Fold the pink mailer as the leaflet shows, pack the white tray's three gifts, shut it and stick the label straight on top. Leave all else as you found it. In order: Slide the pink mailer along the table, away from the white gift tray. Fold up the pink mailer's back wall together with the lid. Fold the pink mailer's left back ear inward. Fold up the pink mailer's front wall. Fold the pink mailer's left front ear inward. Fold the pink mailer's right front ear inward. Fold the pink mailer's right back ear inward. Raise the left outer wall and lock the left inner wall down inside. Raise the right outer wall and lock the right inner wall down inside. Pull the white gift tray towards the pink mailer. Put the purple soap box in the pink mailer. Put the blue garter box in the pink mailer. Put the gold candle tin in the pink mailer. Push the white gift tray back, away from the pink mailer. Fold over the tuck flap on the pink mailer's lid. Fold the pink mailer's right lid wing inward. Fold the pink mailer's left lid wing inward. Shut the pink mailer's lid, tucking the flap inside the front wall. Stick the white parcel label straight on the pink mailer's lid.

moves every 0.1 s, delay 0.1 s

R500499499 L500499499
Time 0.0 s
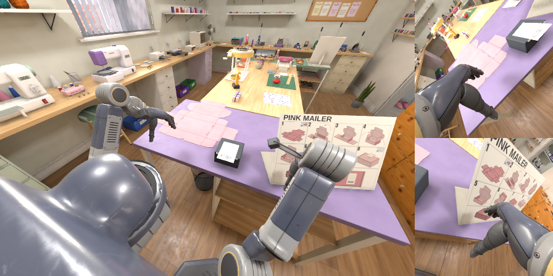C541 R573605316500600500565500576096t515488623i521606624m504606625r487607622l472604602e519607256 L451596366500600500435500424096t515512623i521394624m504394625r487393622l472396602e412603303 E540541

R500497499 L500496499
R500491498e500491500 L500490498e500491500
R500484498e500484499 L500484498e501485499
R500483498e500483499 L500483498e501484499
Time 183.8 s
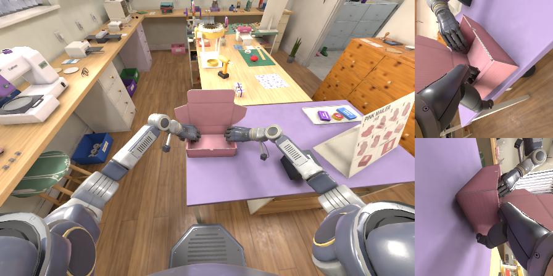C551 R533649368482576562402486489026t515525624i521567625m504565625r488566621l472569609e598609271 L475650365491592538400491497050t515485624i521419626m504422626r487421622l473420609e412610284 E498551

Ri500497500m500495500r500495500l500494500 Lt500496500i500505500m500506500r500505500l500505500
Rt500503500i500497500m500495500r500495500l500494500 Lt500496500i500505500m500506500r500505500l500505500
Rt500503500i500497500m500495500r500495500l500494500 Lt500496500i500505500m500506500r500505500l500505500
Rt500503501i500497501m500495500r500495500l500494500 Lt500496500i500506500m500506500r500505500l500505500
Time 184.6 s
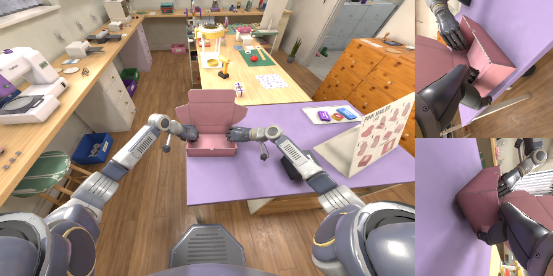C551 R533649368482576563402486488011t515531625i521559626m504555626r488554622l472555610e598609271 L475650365490592539400491497026t515476625i521432626m504438626r487434622l472433609e412610284 E498551

R500501499500500500500i500494499 Lt500495500i500506500m500501500r500505500l500505500
Rt500507498i500498498m500499499r500498499 Lt500495500i500506500m500500499r500505500l500505500
Rt501513497i500496498m500497499r500499500 Lt500495500i500506500r500505500l500505500
Rt502517494i500494497m500496498r500498499 Lt500495500i500506500r500505500l500505500
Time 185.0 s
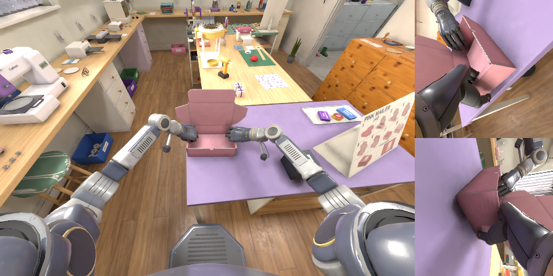C551 R533649368482576562402486488008t515532625i521554625m504556625r487554622l472556609e598609271 L475650365490592539400491497014t516469625i521440626m504440626r487441622l472440609e412610284 E498551

R500500498500499500500t502516495r501497499 L500500495500499500500t499495500i500501500r500500499l500505500
R500500496500497500500t502516495i499492497m500496499l501499500e502498502 L501499492500497500500t499495500i500500499r500499499l501504500
R501500495501497500500e502498500 L501499490500497500500
R502500495501497500500 L502500490500497500500t501495498i500507498m500502499
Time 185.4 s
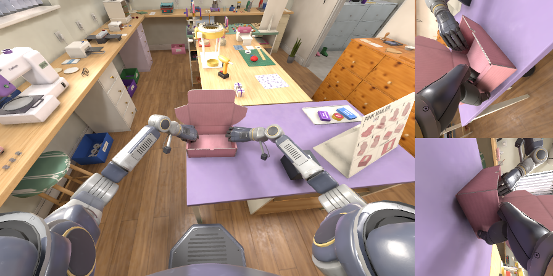C551 R533649367481576562402487487005t515534624i521554625m504555625r488555622l472557609e598608271 L475649363490592539401491495009t515465625i521442626m504440625r487442621l472445610e412611283 E498551

R502500495500497501500 L502500489500497500500t501490496i500510498m500503499
R502500496500497501500 L502500490500497500500t501485494i499511497m500504498r500501500e497503494
R502500496500497500500 L502500490500497500500l500502499
R502500496501497500500 L502500491500497500500m500502499
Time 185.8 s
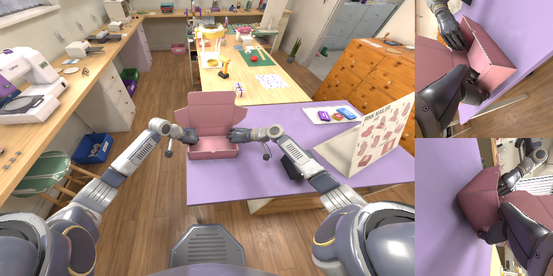C551 R534649365478576561403487482005t515534625i521554625m504554625r488554622l473557609e599608271 L476649359488592538401491490006t515464624i521444626m504442624r487442621l472445610e411613279 E498551

L501499494
Lr500501500
L499500499
hold
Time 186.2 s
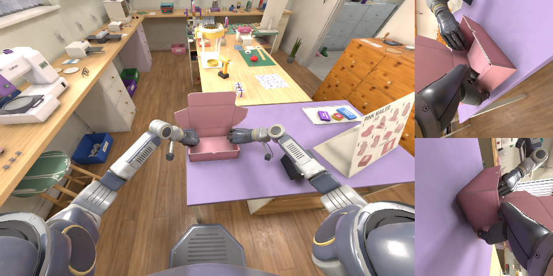C551 R534649365477576561403487480005t515534625i521554625m504554625r488554622l473557609e599608271 L476649357487592538401491488005t515463624i520444626m504443624r487443621l472445609e411614278 E498551

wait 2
Rt501508498i500496499m500498499r500498499l500499500 Lt501493498i500505499m500501500l501501500
Rt500501500i500499500m500499500r500499500l500500501 Lt500501500i500501500m500501500l500499500
Rt500499500i500501500m500502500r500502500l500502500 Lt500501500i500499500m500499500r500499500l500499500
Rt500498500i500502500
Rm500502500r500502500l500502499 Lr500499500
hold
Rt500496500i500506500m500507500r500508500l500507500 Lt500504500i500496499m500496500r500495500l500495500
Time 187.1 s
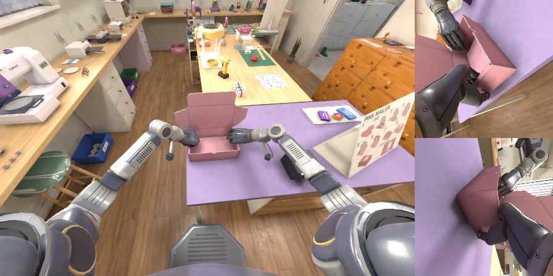C551 R534649365477576561403487480010t515531625i521557626m503557625r488557622l472559609e599608271 L476649357487592538401491488009t515465624i520442626m504441624r487441621l472444610e411614278 E498551

Rt500499500r500507500 Li499495499l500494500
Ri500505500 Ll500496500
Li500496500m500501500l500497500
Li501499500m500501500l500495500
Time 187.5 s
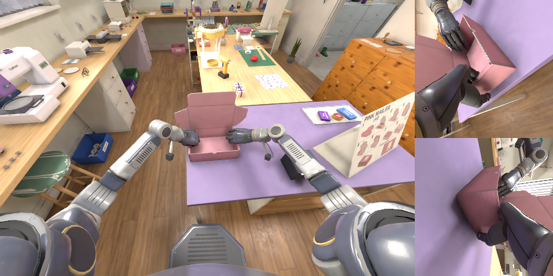C551 R534649365477576561403487480018t515530625i521562626m503563625r488563622l472565609e599608271 L476649357487592538401491488016t515469624i520437625m504438624r487437621l472439610e411614278 E498551

Rr500500499 Lm500500501l500496500
Rt500497500i500504500m501504500r500504499l500504500 Lt500504500i501497500m500495501r500496500l500494500
hold
Rr500503500 Lt500504500i500498500
